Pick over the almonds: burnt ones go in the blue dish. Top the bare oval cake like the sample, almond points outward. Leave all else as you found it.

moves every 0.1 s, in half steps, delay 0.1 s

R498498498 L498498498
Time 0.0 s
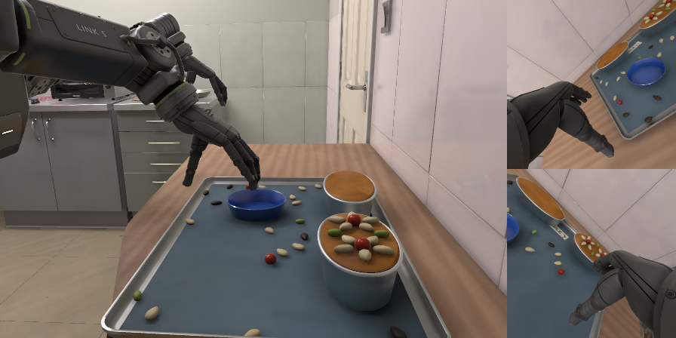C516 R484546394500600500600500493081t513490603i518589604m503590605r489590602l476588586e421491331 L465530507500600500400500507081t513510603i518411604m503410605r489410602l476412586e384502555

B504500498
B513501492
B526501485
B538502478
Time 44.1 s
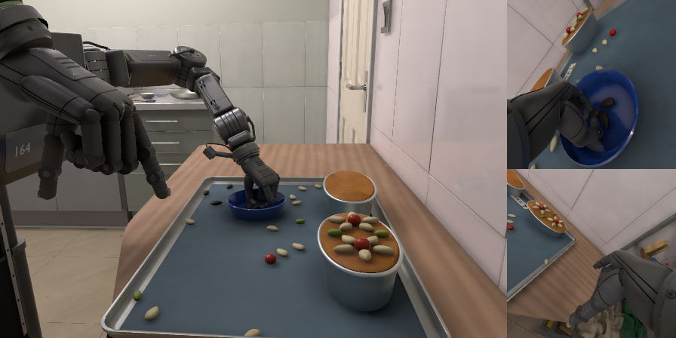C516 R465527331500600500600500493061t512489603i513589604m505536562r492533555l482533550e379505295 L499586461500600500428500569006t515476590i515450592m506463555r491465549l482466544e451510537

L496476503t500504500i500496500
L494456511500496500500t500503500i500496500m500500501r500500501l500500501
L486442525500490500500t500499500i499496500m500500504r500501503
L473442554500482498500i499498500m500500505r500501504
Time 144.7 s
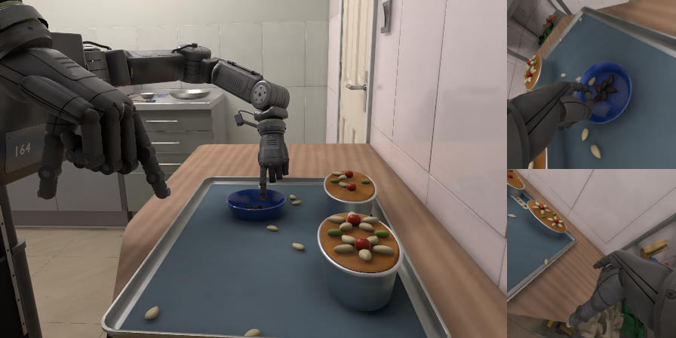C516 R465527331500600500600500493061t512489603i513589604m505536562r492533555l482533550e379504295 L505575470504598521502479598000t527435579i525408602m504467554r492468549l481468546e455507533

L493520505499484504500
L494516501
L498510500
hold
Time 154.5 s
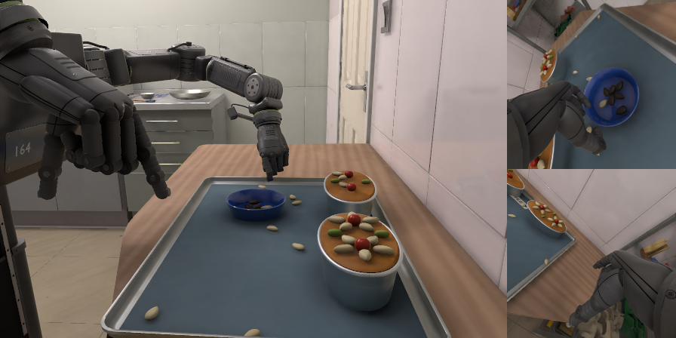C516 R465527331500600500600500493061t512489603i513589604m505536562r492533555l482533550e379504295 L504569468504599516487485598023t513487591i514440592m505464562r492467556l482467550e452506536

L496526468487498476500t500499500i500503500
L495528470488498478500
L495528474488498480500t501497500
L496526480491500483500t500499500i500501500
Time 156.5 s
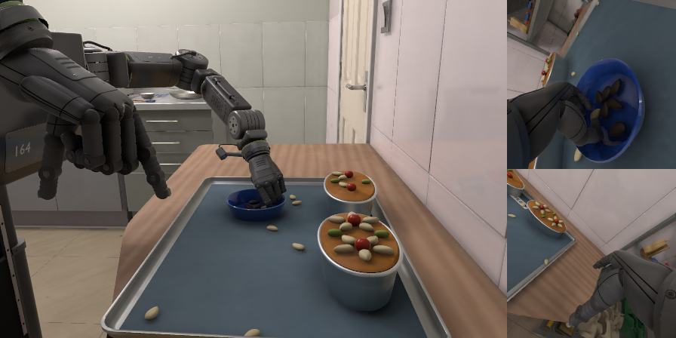C516 R465527331500600500600500493061t512489603i513589604m505536562r492533555l482533550e379504295 L504585459525597505484499599009t515476590i515445591m505464562r492466555l482467550e452511536

L498504500t500498500i501504500
Li501504500
L498498500t500498500i500504501
L498488500t500501499i500501500
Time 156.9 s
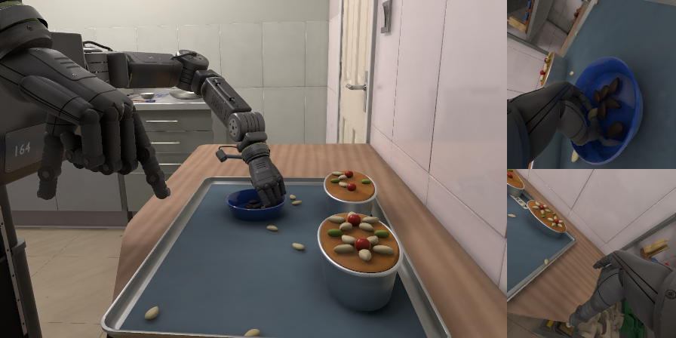C516 R465527331500600500600500493061t512489603i513589604m505536562r492533555l482533550e379504295 L504585459525597505484499599005t515474591i516449591m505464562r492466555l482467550e452512536

L500474500500498498500t500498498i500502498m500500498r500500498l500500498
L508454497500486498500i500502498m500500497
L521438492500470500500t500495499i500504499r500500497
L541432482500450500500t500497500i500503500m500500497l500500498
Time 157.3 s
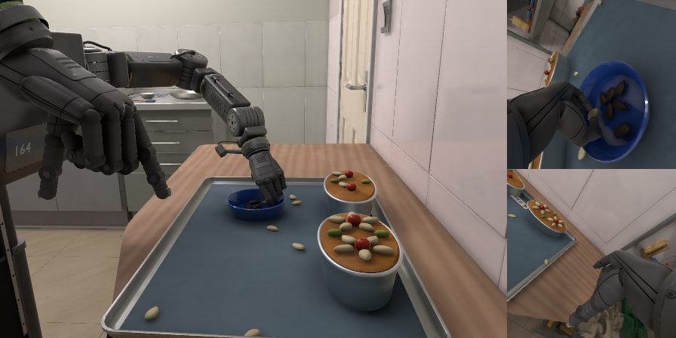C516 R465527331500600500600500493061t512489603i513589604m505536562r492533555l482533550e379504295 L505581459525597506480500598005t515473590i515450591m505464560r492466554l482467548e452511536

L562436474500436500500t500498500i500502500m500500497r500500498
L577450468500426498500r500500498l500500498
L585462466500420498500r500499498l500499499
L587472466500418498500e570496426
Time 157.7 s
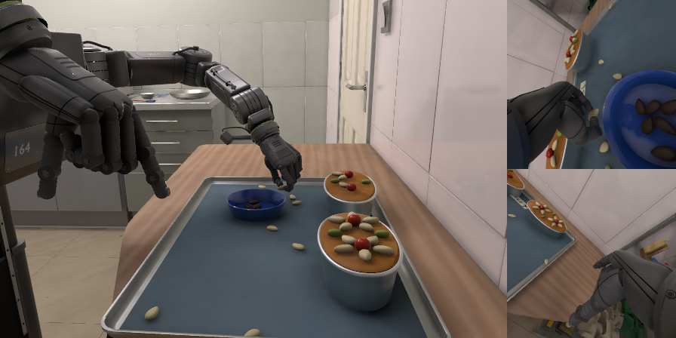C516 R465527331500600500600500493061t512489603i513589604m505536562r492533555l482533550e379504295 L515572455521597514448499585004t515473590i515450592m505463557r492466551l482467546e456509532

L587478466500418498500t501497499i501504499e572496418
L589482465500418498500t501496499i501504498e572496406
L591484465500418498500m500499499r500500499l500500499e570500396
L591486465502424498500t500495498i500504498e565502389
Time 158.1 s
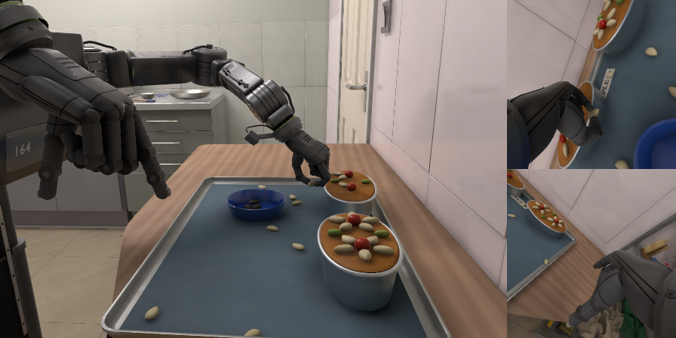C516 R465527331500600500600500493061t512489603i513589604m505536562r492533555l482533550e379504295 L531568449511597523412499548004t515473591i515450592m505463556r492465550l482466546e470508516

L587488466502434498500m500499498r500499498e555502390
L572490473502450498500l500500499
L555492480500466498500
L530494488500480498500
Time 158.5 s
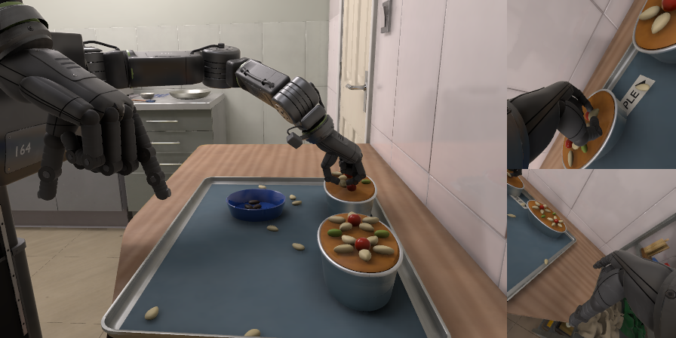C516 R466527330500600500600500493061t512489603i513589604m505536562r492533555l482533550e379504295 L544566444504597526402499518005t515473591i515450592m505462555r492464549l482466544e478508500

L513496496
hold
hold
hold
L500510502500498500500
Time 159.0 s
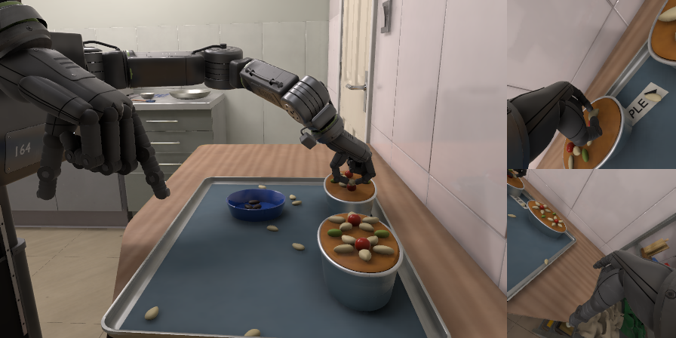C516 R465527331500600500600500493061t512489603i513589604m505536562r492533555l482533550e379504295 L546566444503597525401500514004t515473591i515450592m505462554r492464548l482466544e479509498

L500520502500496500500
L500526502500494500500
L498526502t500497499
L498520502t500499500i500501500
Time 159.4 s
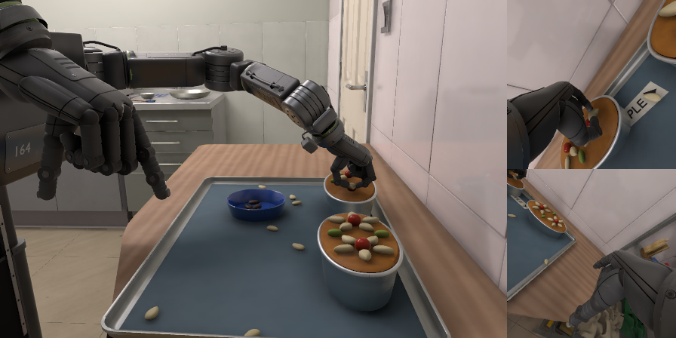C516 R465527330500600500600500493061t512489603i513589604m505536562r492533555l482533550e379504295 L546568444503597526401499513004t515473591i515450592m505462554r492464548l482466544e479510497

L498514502t500501500i500499500
Lt500501500i500498500
Lt500502500i500498500
Lt500503500i499497500
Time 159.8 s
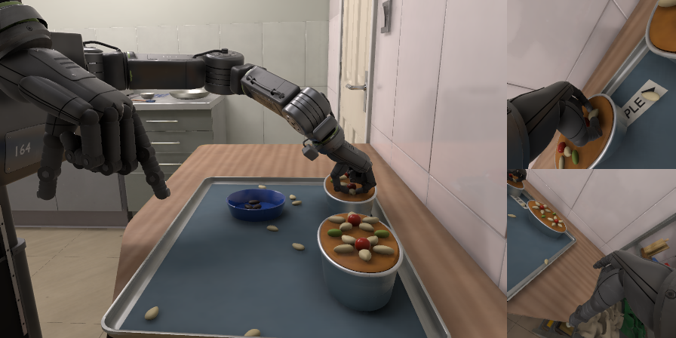C516 R465527331500600500600500493061t512489603i513589604m505536562r492533555l482533550e379504295 L546571444503597526401500511006t514474591i515449592m505462554r492464548l482466544e479511496

L498500502t500503500i499497500
L498490502t500502500i499496500
L495476505500498500500t500501500
L487460517498496500500t500499500i499497500m500500501r500500501l500500501
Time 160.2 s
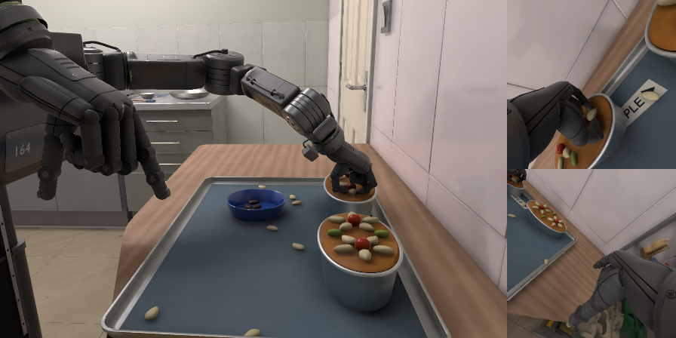C516 R465527331500600500600500493061t512489603i513589604m505536562r492533555l482533550e379504295 L546571444502597526401500511010t514477591i515446592m505462554r492464548l482466544e479512496

L472454536494492501500i500499500m500501504r500500503l500501503
Re502500500 L453464564488484500500m500500505r500502505e474468570
L435482587484478501500t500502500i500499500m500500505l500500503e460470593
L421502604480472502500m500500504e446478605
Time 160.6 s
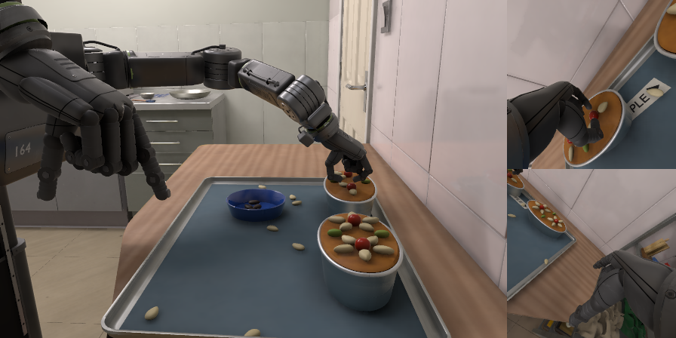C516 R465527330500600500600500493061t512489603i513589604m505536562r492533555l482533550e379505295 L543565448501597523400500508010t514476591i514444592m505463558r492465551l482467547e477508503

L415516611478470502500r500500502l501500503
L413532611478468500500r500500502l501501502
L418542606477468498500m500500501
L427556593481472497500
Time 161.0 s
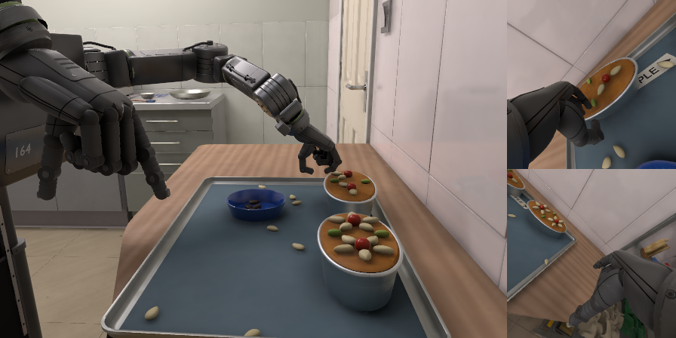C516 R465527331500600500600500493061t512489603i513589604m505536562r492533555l482533550e379505295 L530567464499599512400500492013t514478591i514443592m505463562r492466555l482467550e467507521

L440564574484478499500
L460562550490484500500
L479552528492490499500
L490532512
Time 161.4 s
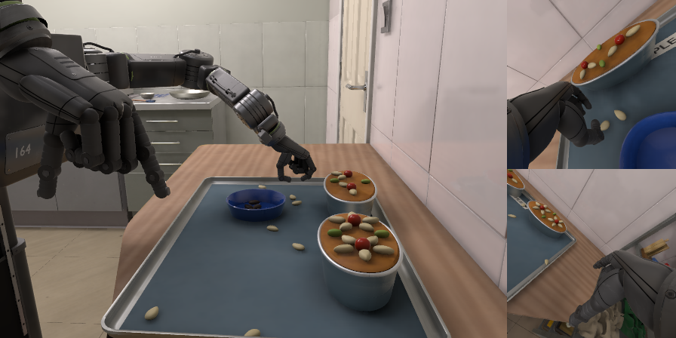C516 R465527331500600500600500493061t512489603i513589604m505536562r492533555l482533550e379505295 L520576477499600502402500478013t514478591i514443592m505463562r492466555l482467550e456511532

hold
hold
hold
hold
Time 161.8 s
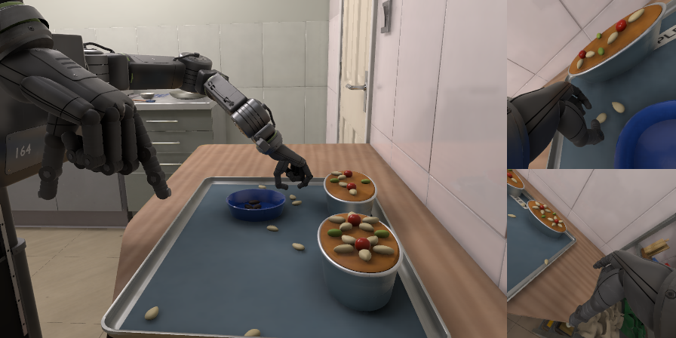C516 R465527331500600500600500493061t512489603i513589604m505536562r492533555l482533550e379505295 L519580478500600500403500476013t514478591i514443592m505463562r492466555l482467550e455513533

hold
L498512500
L498522500
L496530501
L496530501t500497500i500503500e510502490
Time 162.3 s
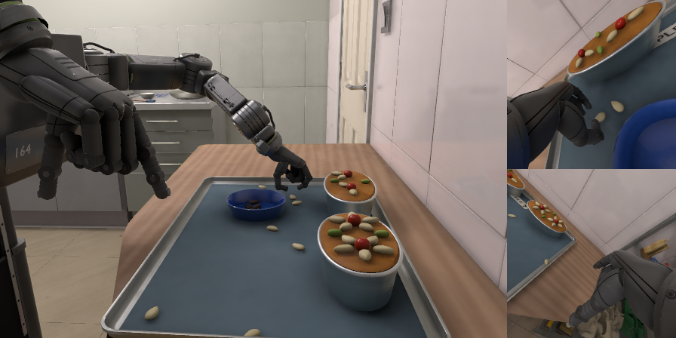C516 R465527331500600500600500493061t512489603i513589604m505536562r492533555l482533550e379505295 L519582479500600500403500476013t514478591i514443592m505463562r492466555l482467550e455514533

L498524500t500495500i500505500e509500492
L498518500e507504493
Li501505500e505502495
Li501505500
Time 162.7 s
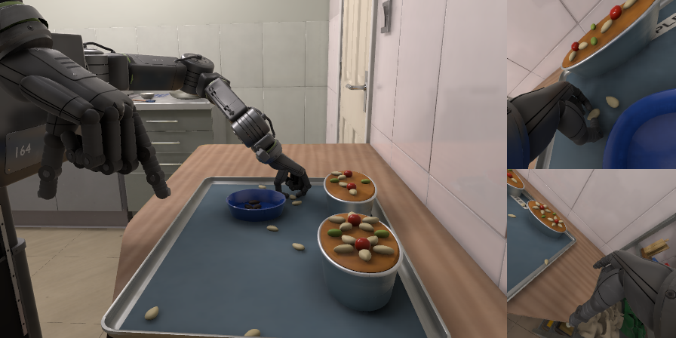C516 R465527331500600500600500493061t512489603i513589604m505536562r492533555l482533550e379505295 L519586478500600500403499476007t514474591i515447592m505463562r492466555l482467550e456514532

Lt500499500i501505500
L498498500t500501499i500501499
L498488502t500498498i500503498m500500498r500500498l500500498
L498474502i500502498m500500497
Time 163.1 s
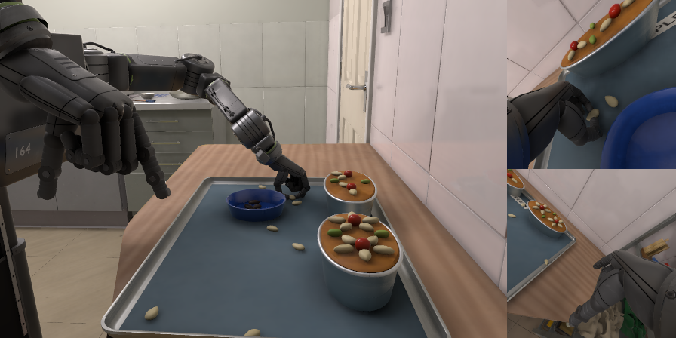C516 R465527331500600500600500493061t512489603i513589604m505536562r492533555l482533550e379505295 L519587478500600500403500476006t514475591i515450592m505463562r492466555l482467550e457514532

L504450501500506500500t501496499i501504499r500500497
L514428499500512500500t501496499m500500497l501500498
L540412499500522500500r500500498
L567408500500532500500t501495499i500504499m500500497r500500498l501500498
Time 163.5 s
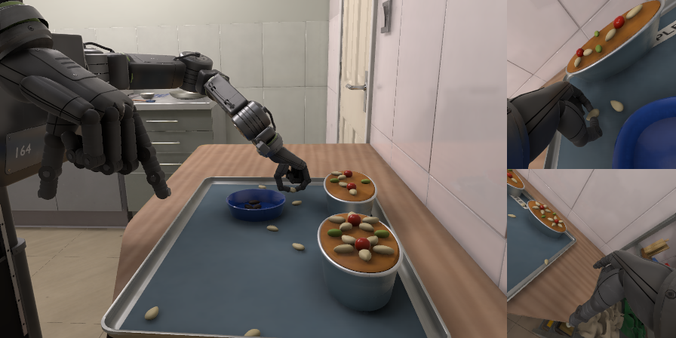C516 R465527331500600500600500493061t512489603i513589604m505536562r492533555l482533550e379505295 L520579478499600500402499480004t515473590i516451591m505463558r492466552l482467547e455511533

L600420502500538500500i500504498r500500498l500500498
L618438503500542500500m500500497
L624460502500538498500
L616476501500532498500t500496498r499499499l500499499e553492444
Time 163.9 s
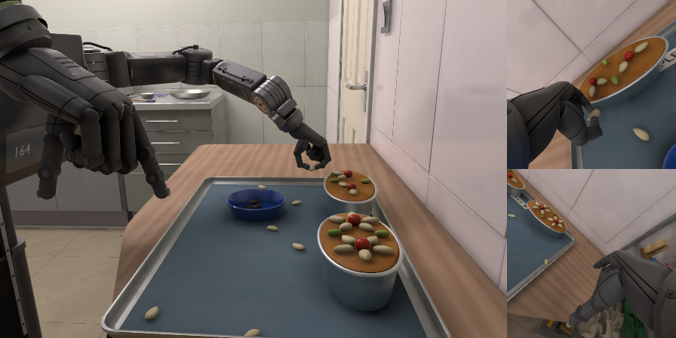C516 R465527331500600500600500493061t512489603i513589604m505536562r492533555l482533550e379505295 L536567479498600500400498501004t515473591i515452591m505463555r492467550l482467545e460508529

L589494500500522498500e546500449
L561506501500514498500e533502459
L531510501500508498500
Li501504499r500499499l500499499
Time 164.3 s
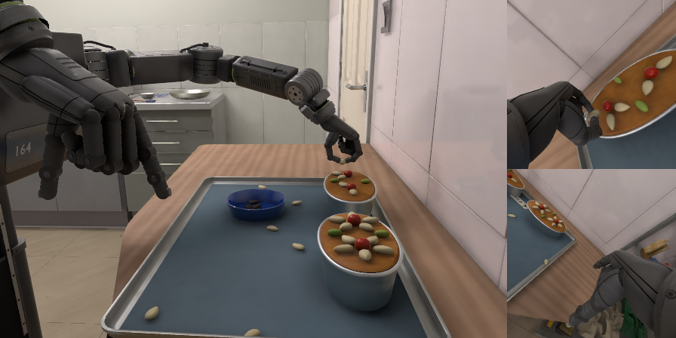C516 R466527331500600500600500493061t512489603i513589604m505536562r492533555l482533550e379504295 L550565479498600500401498513004t515473591i515452591m505463555r491466549l482466545e465507523

L502502502
hold
hold
hold
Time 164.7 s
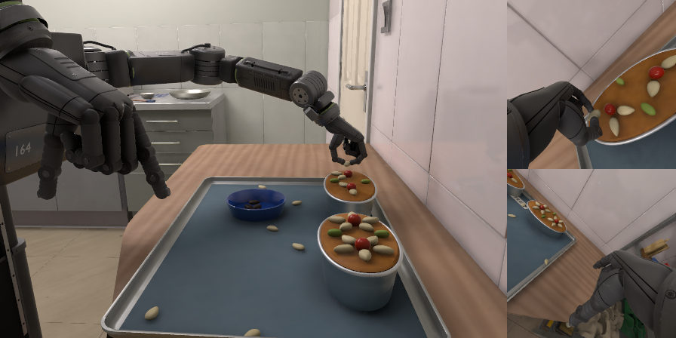C516 R465527331500600500600500493061t512489603i513589604m505536562r492533555l482533550e379504295 L552566479499600500401499514004t515474591i516452592m505463555r491465548l482465544e466508522

L498510500500490498500
L498518502500484498500
L499526504500482500500
L499526504500486500500t500496498i500503499
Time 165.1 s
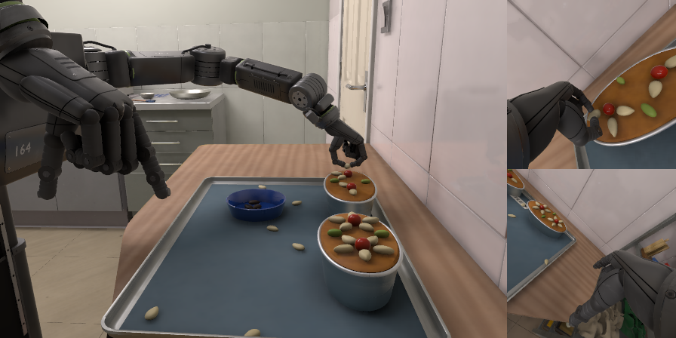C516 R465527331500600500600500493061t512489603i513589604m505536562r492533555l482533550e379504295 L552568479500600500400500509004t515474591i516452592m505463555r491465548l482465544e466508522

L498522502500490500500t500499499i500501499
L498514500t500501500i500499500
L498506500t500502500
Lt500502500i500498500
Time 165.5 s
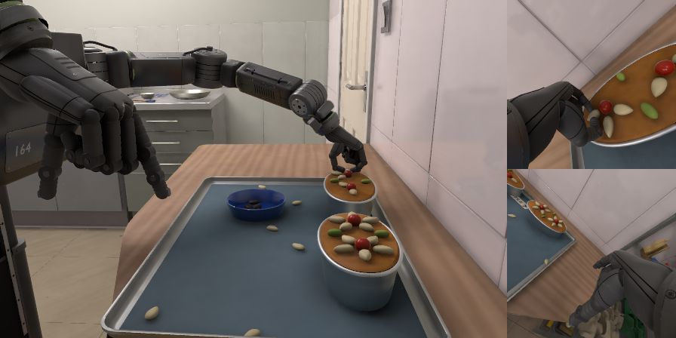C516 R465527331500600500600500493061t512489603i513589604m505536562r492533555l482533550e379504295 L552571479500600500400500504005t514474591i516451592m505463555r491465548l482465544e467510521

Lt500503500i500497500
Lt500505501i500496500
L498486500t500504500i500496500
L494474499502504500500t500501500i499496500m500500501r500500501l500500501
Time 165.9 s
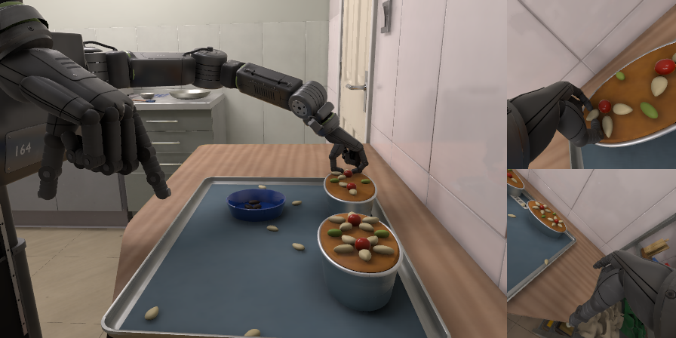C516 R465527331500600500600500493061t512489603i513589604m505536562r492533555l482533550e379504295 L552571479499600500400499504012t514479591i516447592m505463555r491465548l482465544e467510521

L474464493508516499500t500498500m500500503l500501502
L452464484516530497500t500497500m500500505r500501504
L429472476524548496500m500500505r500501504l500501502
L413484471530560495500t500501500i499498500m500500504r500500503l501502503
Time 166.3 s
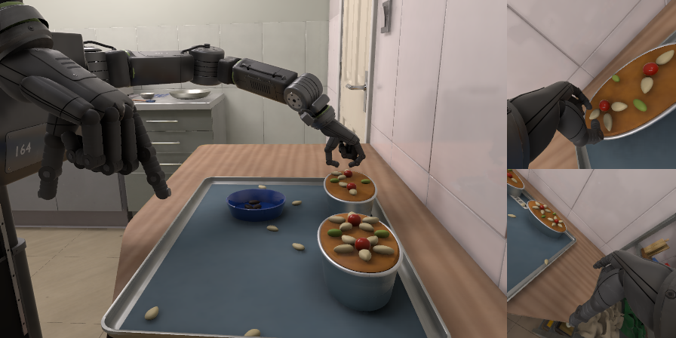C516 R465527331500600500600500493061t512489603i513589604m505536562r492533555l482533550e379504295 L548567478501600505401500514011t514477591i515445592m505463558r492466551l482466546e465508523

L407496468533570490500m500500503r500500503l501501503e466490537
L407506468534574486500l501501502e464494537
L409520470531576482500l500500501e464500535
L413536471529576480500r500500501l500500501
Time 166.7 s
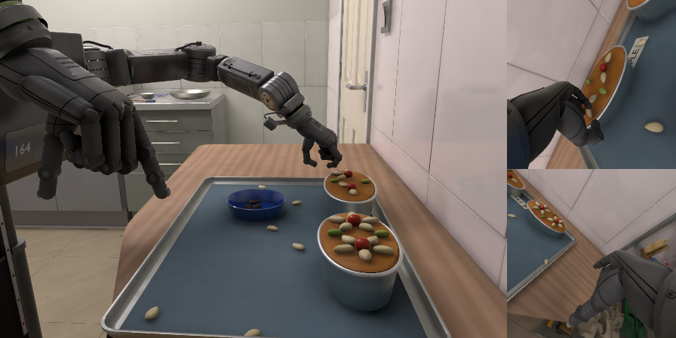C516 R465527331500600500600500493061t512489603i513589604m505536562r492533555l482533550e379504295 L534566473512597521413500550013t514478591i514443592m505463562r492466554l482468549e460506529

L425554477525570479500
L440564483521562480500
L460564491515548483500l500500501
L477554496510534488500
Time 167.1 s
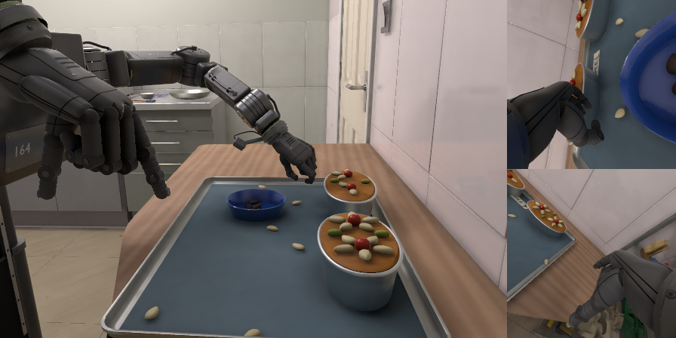C516 R465527331500600500600500493061t512489603i513589604m505536562r492533555l482533550e379505295 L523574470533591526438500579013t514479591i514443592m505463562r492466555l482468549e454509534

L489536498505520493500
hold
L496506501
hold
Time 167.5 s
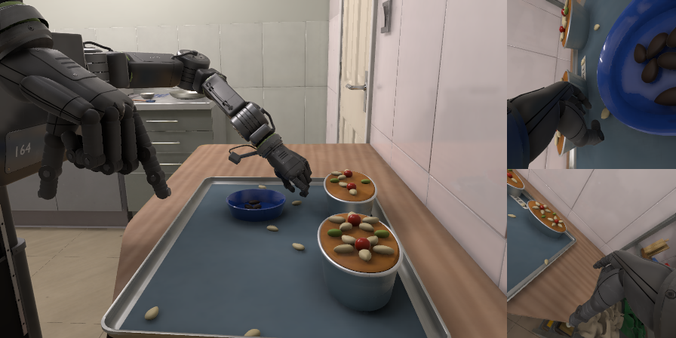C516 R465527331500600500600500493061t512489603i513589604m505536562r492533555l482533550e379505295 L522580469540588525448499585014t514479591i514443592m505463562r492466555l482468550e453512535

hold
hold
L498510500500506500500
L500522500500512500500
L500530502500512500500
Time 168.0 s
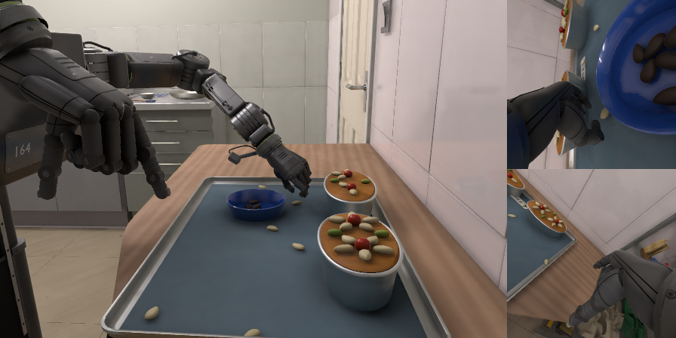C516 R465527331500600500600500493061t512489603i513589604m505536562r492533555l482533550e379505295 L522580469540588524448500586014t514479591i514443592m505463562r492466555l482468550e453512535

L500530502500510500500t500497500i500503500
L498524500t501495499i501505500
L498518500
Lt500497500i500505500
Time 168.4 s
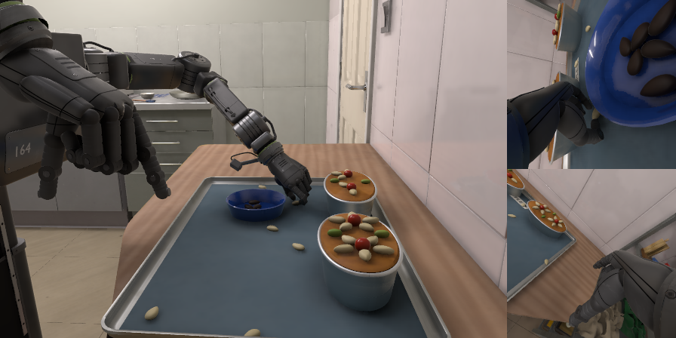C516 R465527331500600500600500493061t512489603i513589604m505536562r492533555l482533550e379505295 L522585469541588522454499589010t514477591i514445592m505463562r492466555l482468550e454513534

Lt500498500i501505500
hold
L496500503
L496490503t500500499i500502499
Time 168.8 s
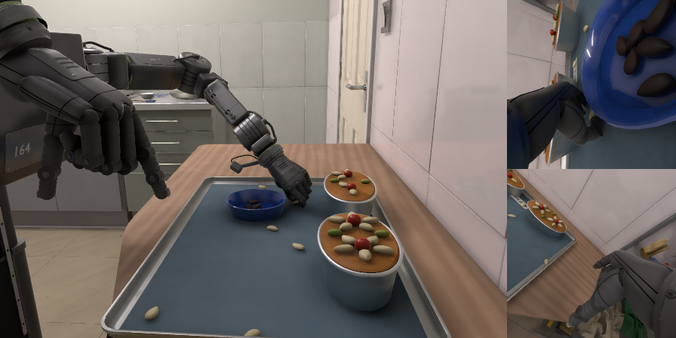C516 R465527331500600500600500493061t512489603i513589604m505536562r492533555l482533550e379505295 L522586469541588522454499589005t515474591i515449592m505463562r492466555l482468550e454513534

L496476503500502500500t500498498i500504498m500500497r500500497l501500498
L504450497500512498500i500503498e499468504
L511430492500526500500i500503499
L527420481500544500500t500498500m500500497r500500498l500500498e516438485
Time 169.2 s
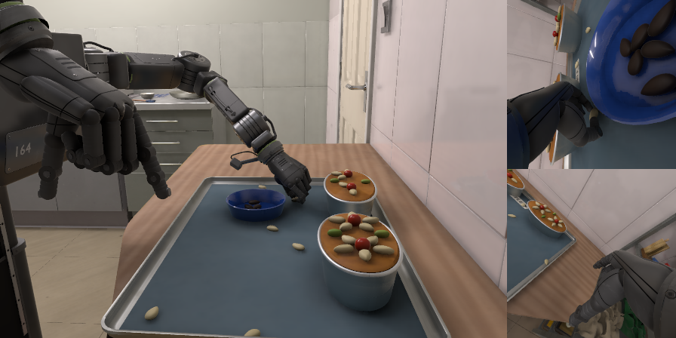C516 R465527331500600500600500493061t512489603i513589604m505536562r492533555l482533550e379504295 L522582469542588521457500590005t514474590i515451591m506463559r492466553l483468548e454510535

L547418469502558500500e528458475
L567426455500568500500t500497500r500499498l500499499e542490462
L579440445500576500500l500499499e561520442
L586456436496582501500t501496499i501502500e577538419
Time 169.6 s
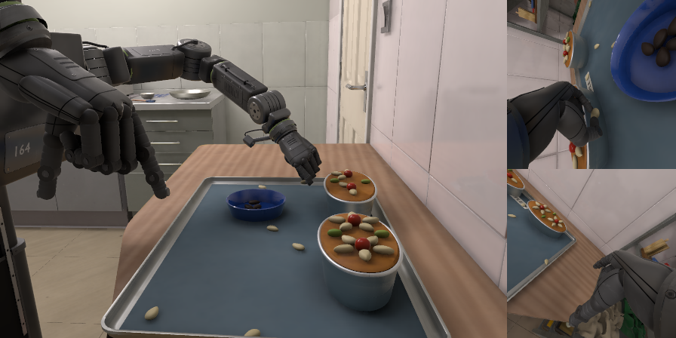C516 R465527331500600500600500493061t512489603i513589604m505536562r492533555l482533550e379505295 L529571465546588511482497598004t514474590i515452591m506463557r492466551l482467547e457505532

L591468429496582499500t501496498i501503499l500499499
L588478427494576499500t501495498i501504499m500500499r500500499l500499499
L585484432496566499500m500500498l500499499
L565498445496548499500r500500498l500500499
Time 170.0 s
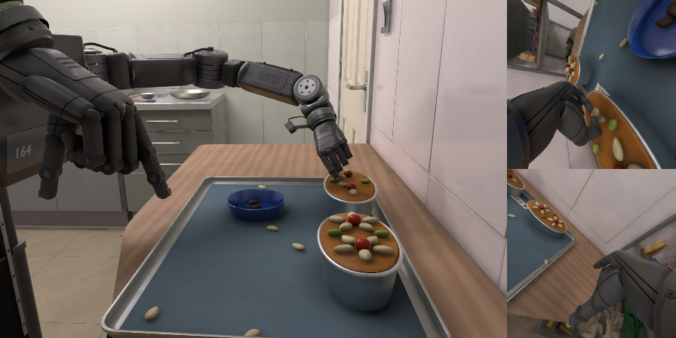C516 R466527331500600500600500493061t512489603i513589604m505536562r492533555l482533550e379505295 L544565454545589490526498597003t515473591i516452592m506463557r492465550l482466546e470511516

L544508462498532498500i500504498
L523510482l500500499
hold
L502502502500502498500t500497499i500503499r500500501
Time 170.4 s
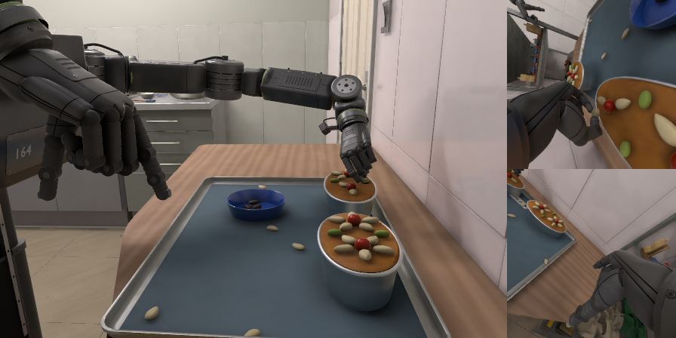C516 R466527330500600500600500493061t512489603i513589604m505536562r492533555l482533550e379505295 L553565445541589478548500588003t515473591i515452592m506463555r492465549l482466545e479516497

L498500502m500500501l501500501
hold
Lt500496498m500500502r500500501
Re500488500 L498502500502504500500
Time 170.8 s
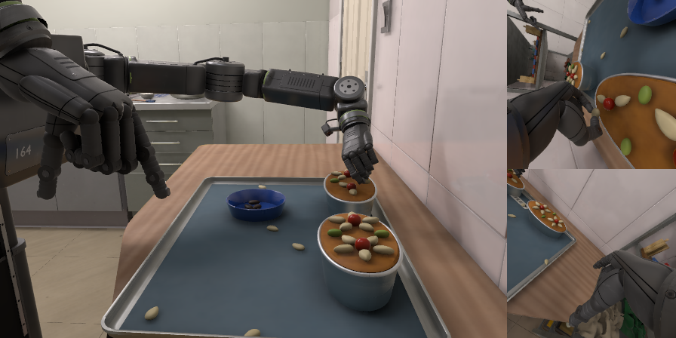C516 R465527331500600500600500493061t512489603i513589604m505536562r492533555l482533550e379505295 L554566445541588477549500587003t515473591i515452592m506463556r492465550l482466545e479516495

L498510500502514500500
L498516498500520500500
L498522498500520500500
L498520498500514500500t500498499i500501499
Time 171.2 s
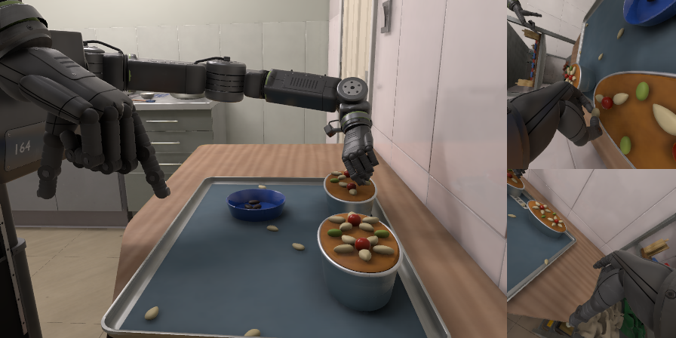C516 R465527331500600500600500493061t512489603i513589604m505536562r492533555l482533550e379504295 L554567445540588475554500584003t515473591i515452592m506463557r492465550l482466545e480516490

L496514501t500499500i500501500
L494508501t500501500i500499500
Lt500502500i500498500
Lt500503500i500497500
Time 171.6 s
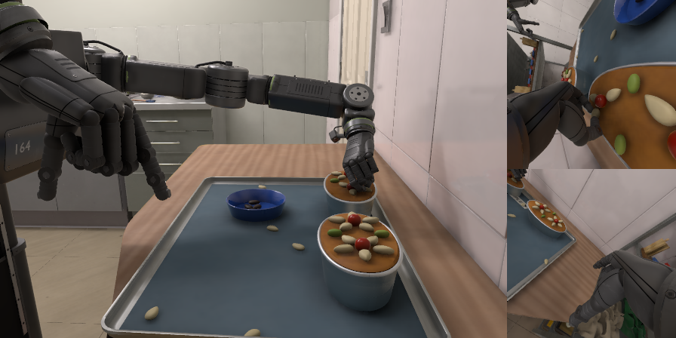C516 R465527330500600500600500493061t512489603i513589604m505536562r492533555l482533550e379504295 L554570444538588473559500581004t515473591i515451592m506463557r492465550l482466545e481518482

Lt500504500i499497500
L496494501i499495500m500500502r500500502l500500501
L496482501t500501500m500500503l500501502
L486468499m500500504l500501503
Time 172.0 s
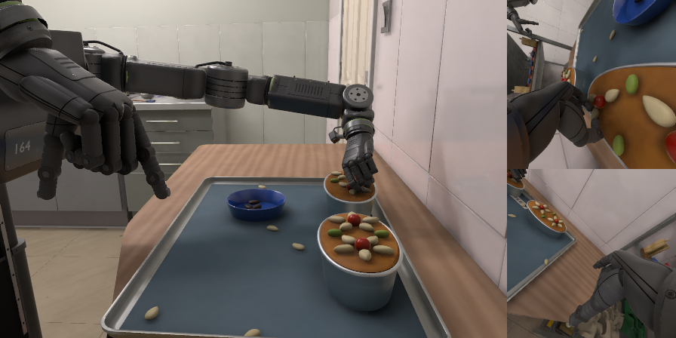C516 R465527331500600500600500493061t512489603i513589604m505536562r492533555l482533550e379504295 L554570444538588473559500581010t515477591i515447592m506463558r492465551l482466546e481518483

L467460496502502502500m500500503r500500502
L437466489503506506500t500499499m500500502l500501502
L403486481506510509500r500500502l500500501e476480600
L380508475508514513500t500502500i500498500m500500501l500500501e472484591
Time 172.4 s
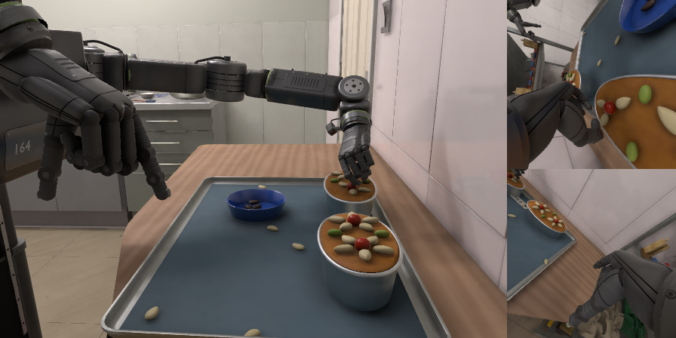C516 R465527330500600500600500493061t512489603i513589604m505536562r492533555l482533550e379504295 L550565444537589474559499580011t515477591i514445592m506463561r492465553l482467548e480515493

L367526471511516514500i500498499l500500501e473490574
L362538470511516516500r500501501e477498555
L364544470511518516500e481502540
L371548471511516516500e487506527
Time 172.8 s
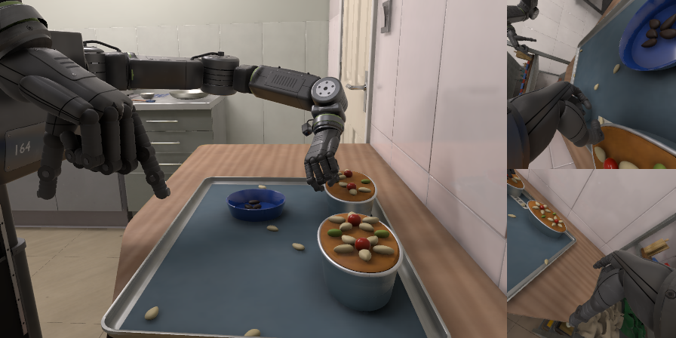C516 R465527331500600500600500493061t512489603i513589604m505536562r492533555l482533550e379504295 L528569439528593477566498575013t515479591i514443591m506463562r492466555l482467550e474513508

L382550475511514514500r500500501e493510516
L401546479508512511500e496510509
L428540485505508507500
L453530490503506506500
